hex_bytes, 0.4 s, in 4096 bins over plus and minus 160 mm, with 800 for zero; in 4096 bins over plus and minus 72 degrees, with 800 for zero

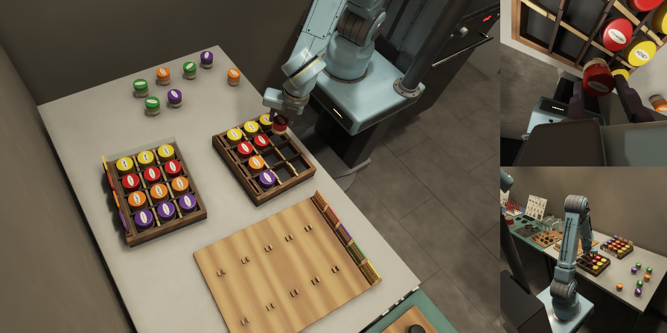R 172 743 635, 0 100 -1, -96 0 27, 41. Base. Camera 861, 8 84 54, 100 -9 0

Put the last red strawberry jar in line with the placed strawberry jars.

7F18128927FB7EE7FD91B800800800
